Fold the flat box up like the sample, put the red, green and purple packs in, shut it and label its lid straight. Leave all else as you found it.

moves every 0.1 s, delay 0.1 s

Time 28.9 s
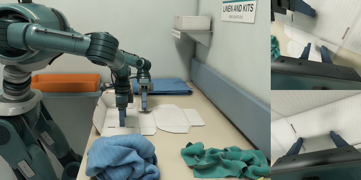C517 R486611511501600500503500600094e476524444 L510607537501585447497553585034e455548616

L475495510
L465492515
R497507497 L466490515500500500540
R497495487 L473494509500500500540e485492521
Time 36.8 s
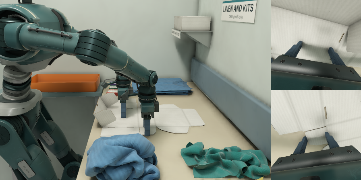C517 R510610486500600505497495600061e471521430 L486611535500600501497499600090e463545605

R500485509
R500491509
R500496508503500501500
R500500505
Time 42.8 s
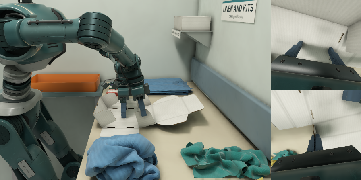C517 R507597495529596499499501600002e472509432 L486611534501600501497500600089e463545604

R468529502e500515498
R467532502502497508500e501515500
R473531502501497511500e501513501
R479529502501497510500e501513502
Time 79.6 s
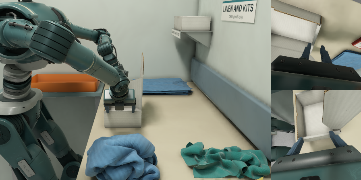C517 R484593496498575566600500503089e452515404 L484590559533594500490504599036e449532632

L499489539478479521500
L506489534478479521500
L518489525478478521500
L532490515478478521500
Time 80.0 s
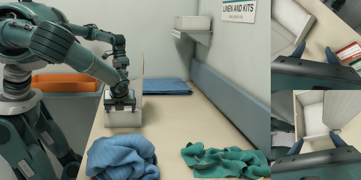C517 R484593496498575567600500503089e451515404 L484585576508597475455526586072e431526646

L542490508478479521500
L546490505478479521500
L544491501478479521500
L539493495478478521500e524511481
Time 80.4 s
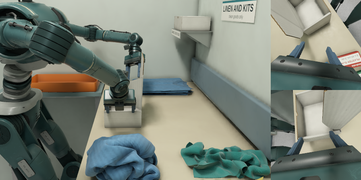C517 R484593496498574567600500503089e451515404 L499580581493584445423530556074e436529643

L534495489478478521500
L528497484479478520500
L523499481479479520500
L521499482481481518500
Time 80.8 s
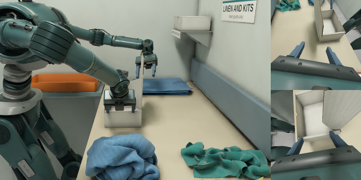C517 R484593496498574567600500503089e451515404 L513578577493559420403516520074e445535635

L513499480486486513500
L498500476493493506500
L484500475
L473501479
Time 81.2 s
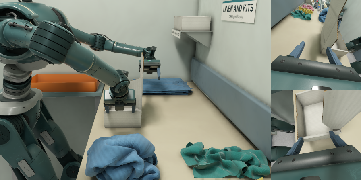C517 R484593496498575567600500503089e451515404 L518577568501541409400500499074e445541632

L471501479
L474501474e488498510
L481501468
L488501466
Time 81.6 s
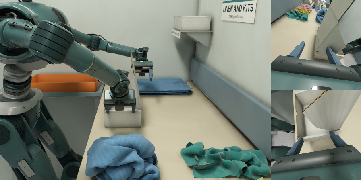C517 R484593496498575566600500503089e451515404 L507577559501541409400500498074e438541637

L493501470500500501497
L497501475
L500501481500500500485
L502501488
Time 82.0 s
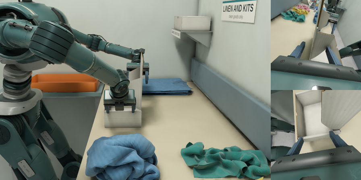C517 R484593496498575566600500503089e451515404 L503577547501541409400499499071e440542636

L502501493500500500480
L503501497
L503501499500499500479
L504501501
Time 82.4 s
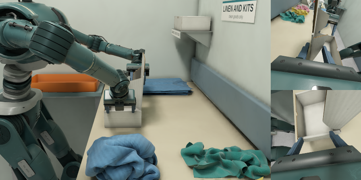C517 R484593496498575567600500503089e451515404 L503577543501541409400500499042e442542634

L504501501500500500490
L504501500500500500490
L503501500500500500490
L502501500500500500491
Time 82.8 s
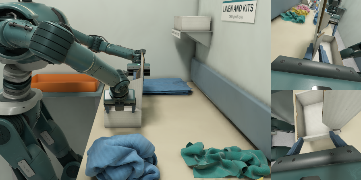C517 R484593496498575567600500503089e451515404 L504577543501541409400500499018e442542634

L501501500500500500493
hold
hold
hold
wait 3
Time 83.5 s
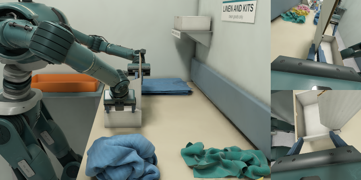C517 R484593496498575567600500503089e451515404 L504577543501541409400500499008e442543634

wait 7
L501500499
hold
hold
L501500499500500501514
hold
L501500500500499500500
hold
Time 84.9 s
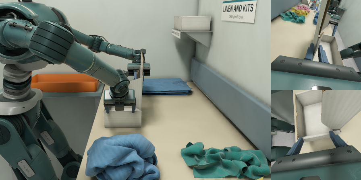C517 R484593496498575567600500503089e451515404 L504577543501541409400499499021e442542634

L501501506500500500518
L499501516500500500500
L498501527500499500521
L499501533
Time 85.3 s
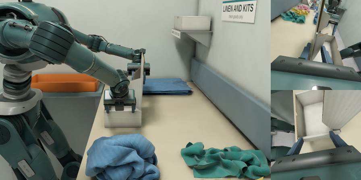C517 R484594496498575567600500503089e451515404 L503577546501541409400500499040e441542635

L498501542e484490515
L494502554
L489504556503505497538
L484508547507513492500
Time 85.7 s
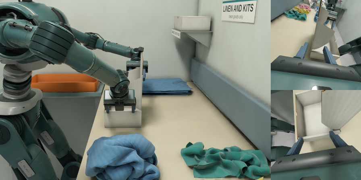C517 R484594496498575567600500503089e451515404 L502577564502541409400500498052e433539642

L482510535512521487500
L482512528515526484500
L482514526516528483500
L481514526516529482500
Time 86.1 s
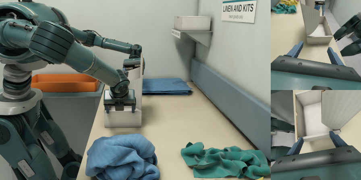C517 R484594496498575567600500503089e451515404 L494580580487555417404515525088e430535644

L481513525516528482500
L482514526517528482500
L484514526517528483500
L484513527516528483500e489488508
